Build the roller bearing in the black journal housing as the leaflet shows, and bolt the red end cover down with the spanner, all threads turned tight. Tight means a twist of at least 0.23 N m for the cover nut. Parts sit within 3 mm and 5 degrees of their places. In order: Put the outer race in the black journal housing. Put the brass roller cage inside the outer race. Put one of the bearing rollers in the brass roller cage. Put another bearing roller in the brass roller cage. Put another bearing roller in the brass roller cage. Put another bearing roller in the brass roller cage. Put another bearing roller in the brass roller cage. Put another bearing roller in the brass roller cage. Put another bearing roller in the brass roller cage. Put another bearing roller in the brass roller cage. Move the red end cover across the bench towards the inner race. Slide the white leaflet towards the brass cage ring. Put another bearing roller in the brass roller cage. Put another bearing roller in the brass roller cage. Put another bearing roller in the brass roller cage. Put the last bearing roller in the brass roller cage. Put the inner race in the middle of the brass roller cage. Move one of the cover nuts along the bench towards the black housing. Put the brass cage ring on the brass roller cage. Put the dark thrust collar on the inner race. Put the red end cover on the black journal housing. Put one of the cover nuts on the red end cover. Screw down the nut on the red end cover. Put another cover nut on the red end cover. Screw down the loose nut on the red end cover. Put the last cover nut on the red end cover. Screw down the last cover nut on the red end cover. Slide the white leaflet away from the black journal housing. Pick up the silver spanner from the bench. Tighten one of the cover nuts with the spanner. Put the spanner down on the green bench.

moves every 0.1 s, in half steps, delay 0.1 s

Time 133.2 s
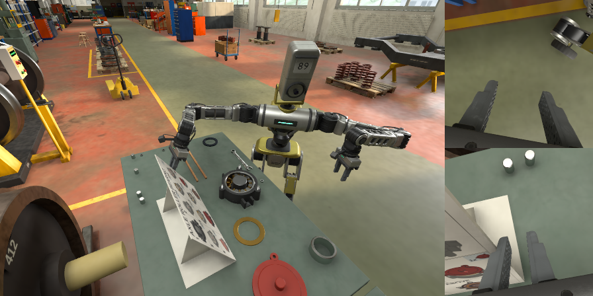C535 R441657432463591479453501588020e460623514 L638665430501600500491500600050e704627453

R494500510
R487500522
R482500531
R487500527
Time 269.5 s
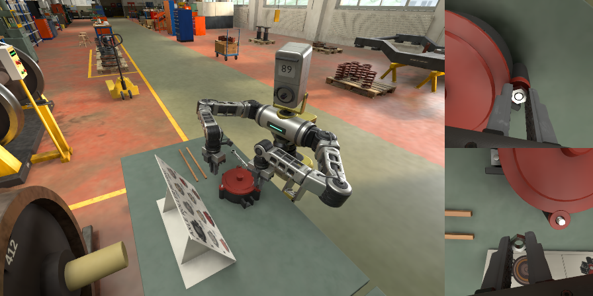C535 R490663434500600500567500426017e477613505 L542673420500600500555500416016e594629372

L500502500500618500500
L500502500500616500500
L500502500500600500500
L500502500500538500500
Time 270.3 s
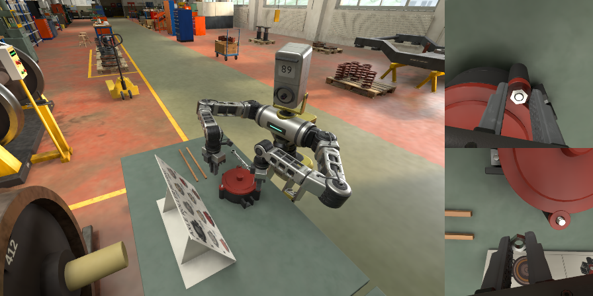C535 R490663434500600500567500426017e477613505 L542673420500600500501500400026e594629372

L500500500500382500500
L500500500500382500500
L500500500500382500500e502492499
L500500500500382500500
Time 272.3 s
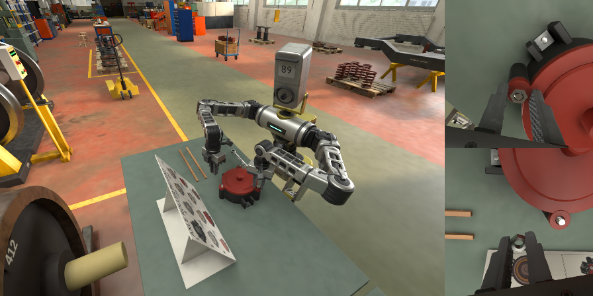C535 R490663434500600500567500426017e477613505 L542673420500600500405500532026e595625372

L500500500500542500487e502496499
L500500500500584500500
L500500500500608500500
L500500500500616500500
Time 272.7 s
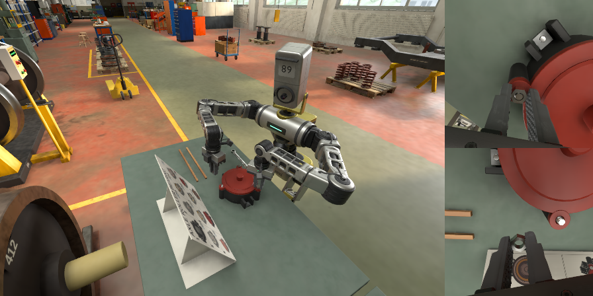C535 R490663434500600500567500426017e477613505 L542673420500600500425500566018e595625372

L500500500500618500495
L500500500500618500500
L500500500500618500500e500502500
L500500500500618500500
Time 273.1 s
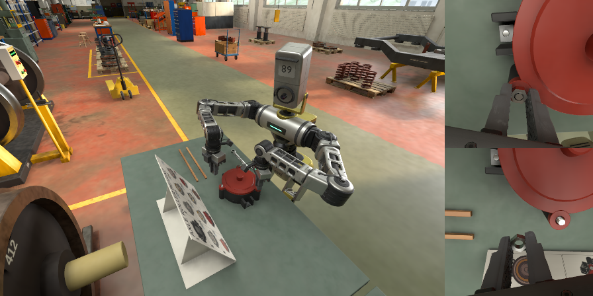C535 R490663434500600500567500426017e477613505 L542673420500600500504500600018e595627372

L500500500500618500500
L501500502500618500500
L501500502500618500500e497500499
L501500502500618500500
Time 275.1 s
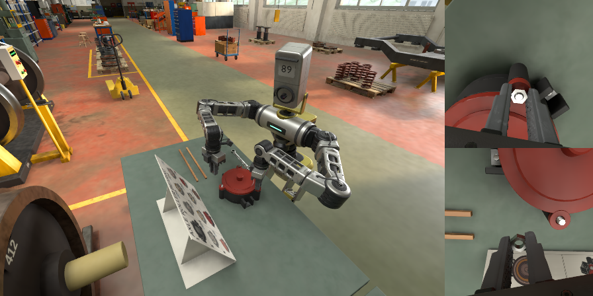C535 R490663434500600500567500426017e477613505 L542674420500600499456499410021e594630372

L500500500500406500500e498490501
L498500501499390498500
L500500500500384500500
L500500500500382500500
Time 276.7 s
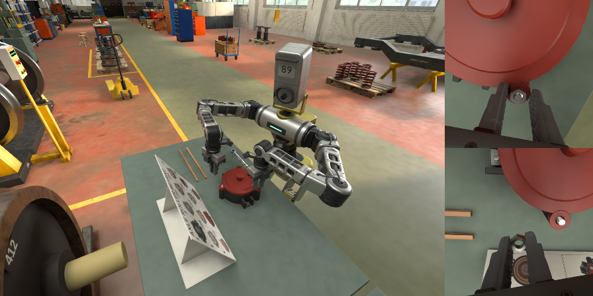C535 R490663434500600500567500426017e477613505 L542674420501600500594499533026e594628372

L500500500502618499500
L500500500502616499500
L500500500500612500500
L500498500500600500500
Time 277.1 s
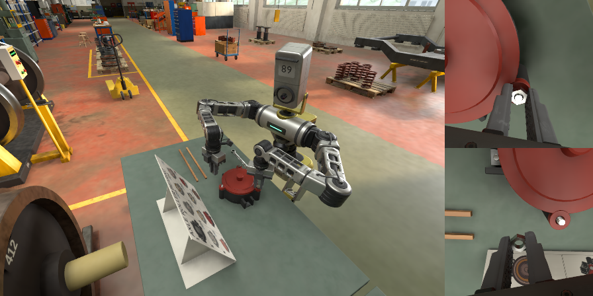C535 R490663434500600500567500426017e477613505 L542674420501600500585499448016e594629372

L500498500500560500500
L500498500500520500500
hold
L500498500500500500500
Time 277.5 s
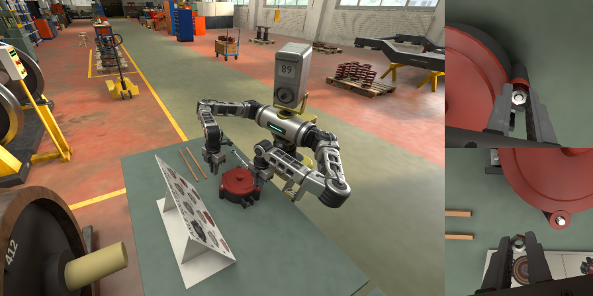C535 R490663434500600500567500426017e477613505 L542674420501600499561499420016e594629372

L500498500500506500500
L500498500500536500500
L500498500500568500500
L500498500500582500500
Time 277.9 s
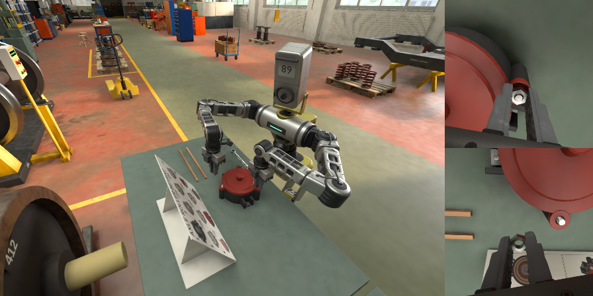C535 R490663434500600500567500426017e477613505 L542674420501600499544499410016e594630372

L500498500500572500500
L500496500500502500500e500490500
L500496500500428500510
L500496500500392500500
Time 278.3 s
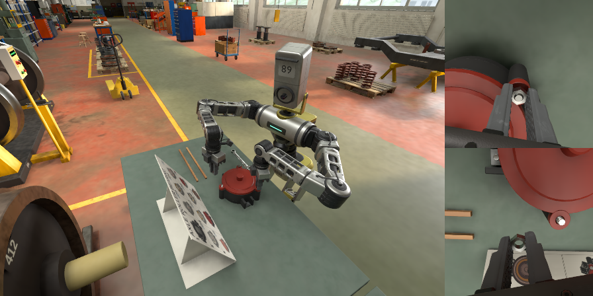C535 R490663434500600500567500426017e477613505 L542674420501600499524499403016e594629372

L500498500500384500500
L500500500500386500500
L500502500500402500500
L500500500500470500500
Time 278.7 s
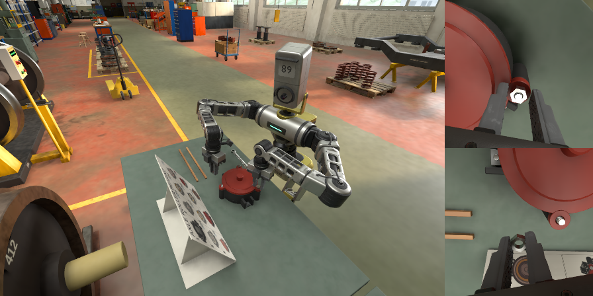C535 R490663434500600500567500426017e477613505 L542673420501600500589499454026e594629372

L500500500500544500487
L500500500500580500500
L500502500500580500500e500496500
L500500500500548500500
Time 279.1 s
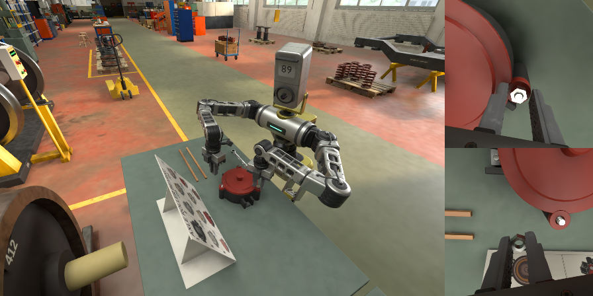C535 R490663434500600500567500426017e477613505 L542673420501600499571499429026e594629372

L500500500500516500500
hold
hold
L500498500500500500495
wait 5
L500496500
hold
hold
L500496500500456500510
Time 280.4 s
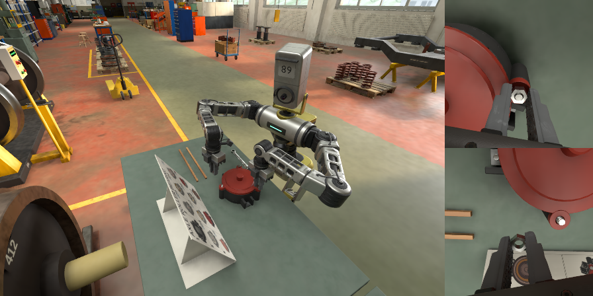C535 R490663434500600500567500426017e477613505 L542673420501600499560499420018e594628372

L500496500500412500508
L501498502500398500500
L501502502500412500500
L500502500500484500500
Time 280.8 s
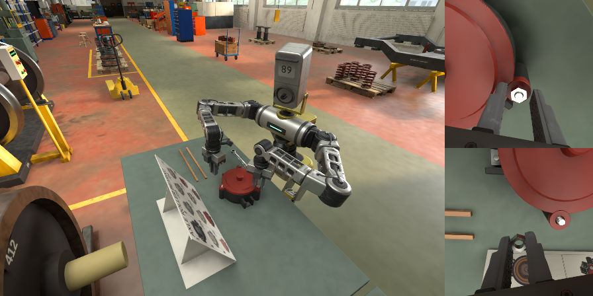C535 R490663434500600500567500426017e477613505 L542673420501600500595499469028e594628372

L502500499500560500485
L500500500500596500500
L500500500500596500500e500498500
L500500500500560500500
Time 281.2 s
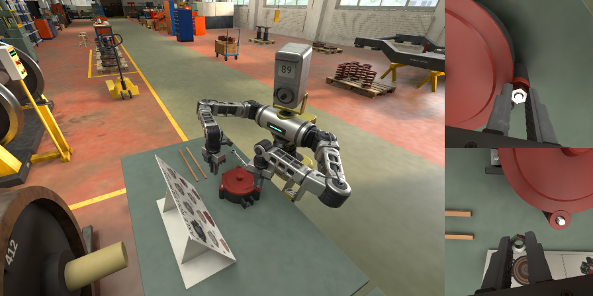C535 R490663434500600500567500426017e477613505 L542673420501600499574499432016e594629372

hold
L500500500500504500500
hold
hold
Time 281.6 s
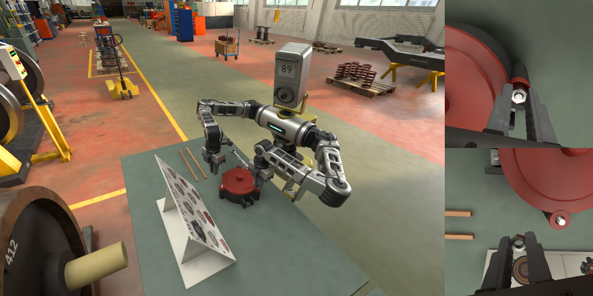C535 R490663434500600500567500426017e477613505 L542673420501600499560499420016e594628372

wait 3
L500502500
hold
hold
L500502500500522500500
L500502500500548500500
L500502500500576500500
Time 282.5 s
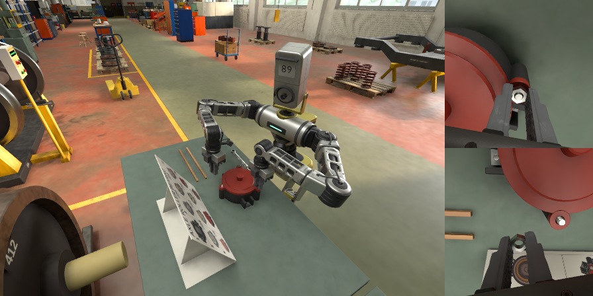C535 R490663434500600500567500426017e477613505 L542673420500600499546499411016e594629372

L500502500502596499500
L500502500502586499500
L500502500500562500500
L500502500500534500500
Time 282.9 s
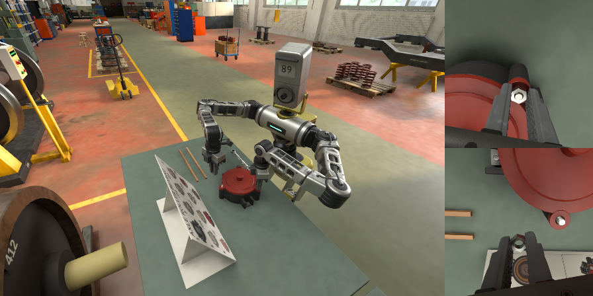C535 R490663434500600500567500426017e477613505 L542673420500600500489500401018e594630372

hold
L498500501500504500507
hold
hold
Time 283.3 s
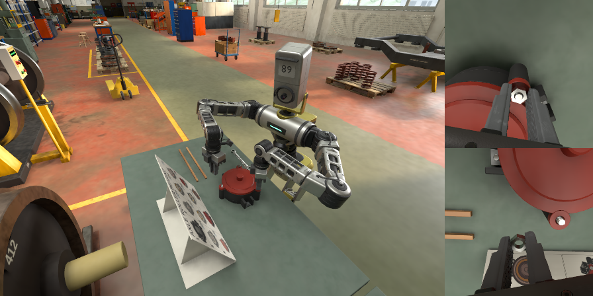C535 R490663434500600500567500426017e477613505 L542673420501600500483500401018e594630372

hold
R507500492 L500500500500500500510
R518500482 L500500500500500500507
R533500463
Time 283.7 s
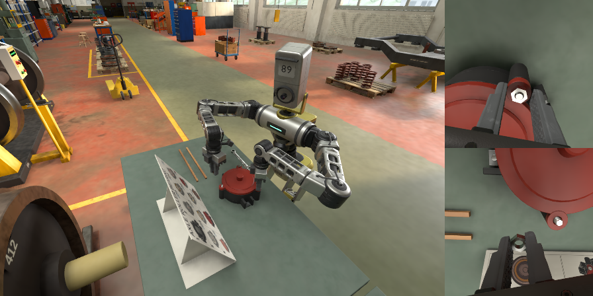C535 R492663432500600500567500426017e478613503 L542673420501600500483500401025e594630372

R542500450 L500498500
R535500455 L500488500
R523500470 L500476500
R512500487 L500464500
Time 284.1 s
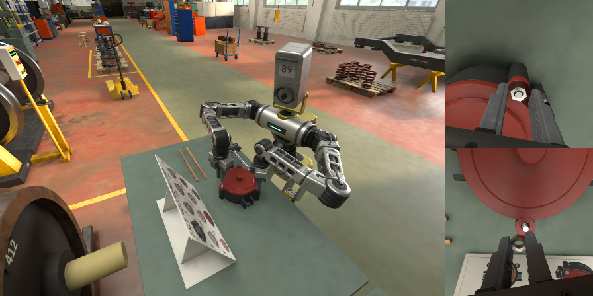C535 R499663423500600500567500426017e483613493 L542670420500600500483500401025e594629372

L500460496498496501500
R500500500500498500500 L495472482499482503500
L492488463498466505500
L490494442497448508500e538488492
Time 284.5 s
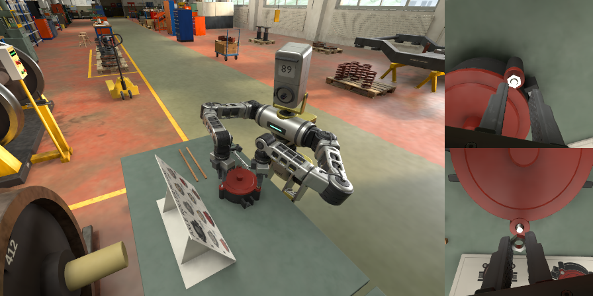C535 R500663423500600500568500427017e483613493 L541664416498600499496499400025e596626372

L488494428498434510500
L484494421499428512500
L484494416498426514500
L485494418501424515500
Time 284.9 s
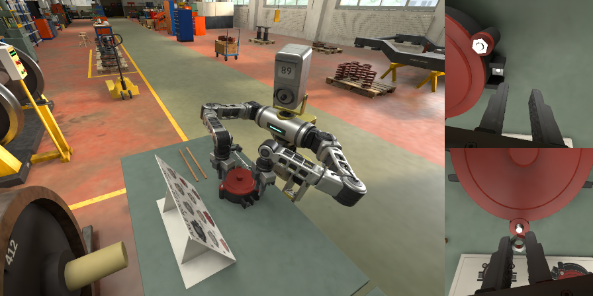C535 R500663423500600500568500427017e484613493 L538663399491599495548500412025e605625370

L485494418504424516500
L485494418505426518500
L485494418505426518500
L485494418506426517500
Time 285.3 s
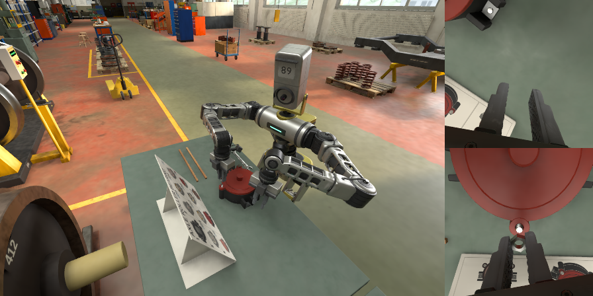C535 R500663423500600500568500427017e484613493 L535662381483598491588511453025e612626369

L485494418509426518500
L485494418511426521500
L484494416511428521500e513498500
L485492418513428520500
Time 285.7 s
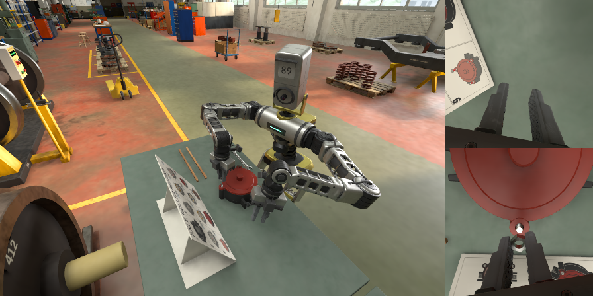C535 R500663423500600500568500427017e483613493 L531660362475596487596527509025e615627369

L483492419514428522500
L483494419516430523500
L481494420517430525500
L474494428516432528500
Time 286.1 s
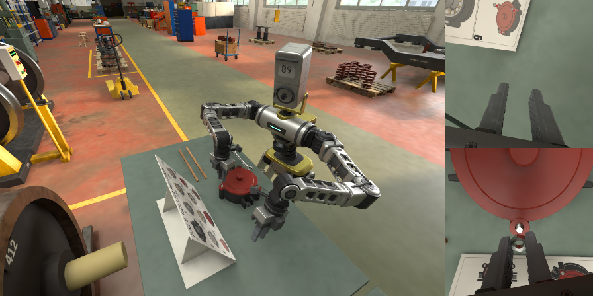C535 R500663423500600500568500427017e483613493 L528659344467593483571537560025e614627369

L468494438515434528500
L457496450515436530500
L447496462516438532500
L442496469520440530500
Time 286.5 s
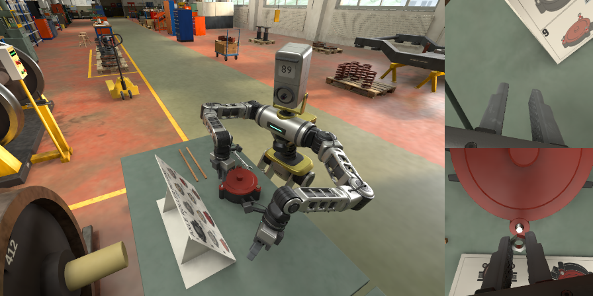C535 R500663423500600500568500427017e483613493 L519658332457587475524538590025e608629369

L440498470522440529500
L440498470525442527500
L443498473529444526500
L448498477530450523500
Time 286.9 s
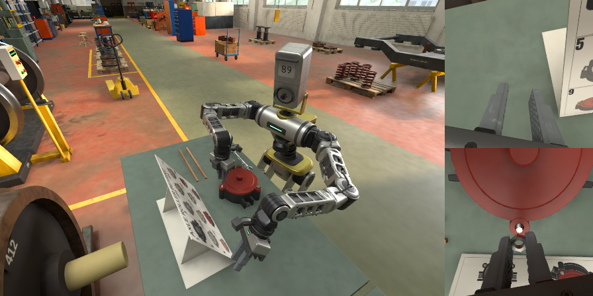C535 R500663423500600500568500427017e483613493 L506658325452583471475519595025e596630371

L454498481528458519500
L471498488520474512500
L484498495510488506500
hold
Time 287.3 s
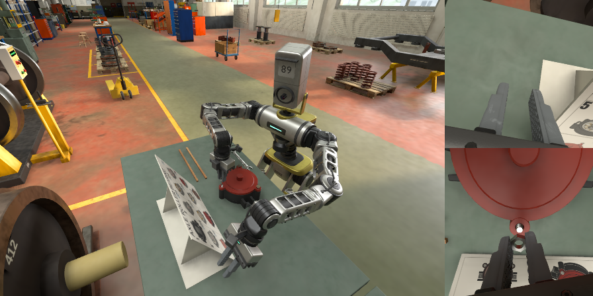C535 R500663423500600500568500427017e483613493 L499658322449582473454500589025e587628374

L497500499500498500500
hold
hold
R500504500
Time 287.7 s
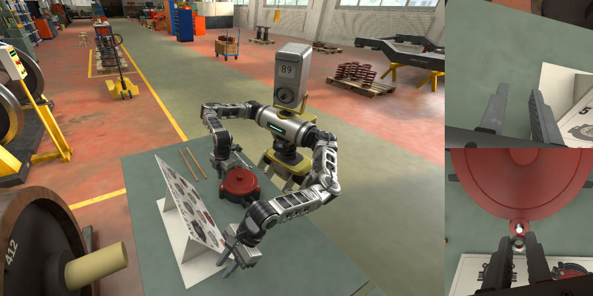C535 R500663423500600500568500427017e483613493 L499658322450582473453500588025e586628375

R500506500
R500514500500502500500
R502520499
R502522499
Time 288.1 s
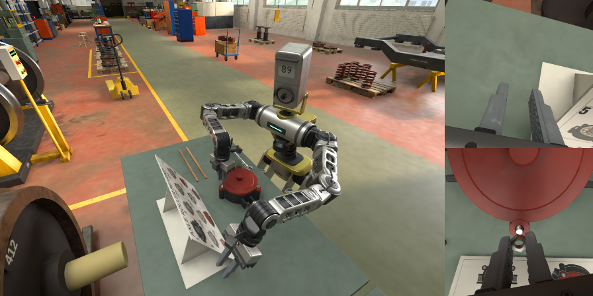C535 R500666422500600500567500426017e483614493 L499658322450582473453500588025e586628375

R500522500
R500524500
R500522500
R500516500
